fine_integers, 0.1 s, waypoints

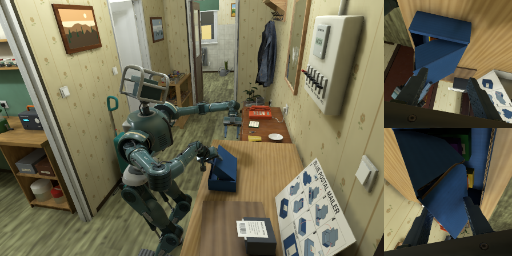R 422 -40 145, 40 57 -71, -87 -1 -50, 48. L 491 167 190, -2 -71 -71, 100 -3 -1, 62. Base. Camera 565 -1049 856, -23 87 -44, 97 22 -7
42200,-3980,14512,-18153,15196,854,4827,49088,16681,18999,17867,17471,-7456,6197,0,0,0

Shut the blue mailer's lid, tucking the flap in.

40615,-3931,10871,-18015,14809,288,4433,49124,16680,18993,17850,17381,-7498,6197,12,26,0
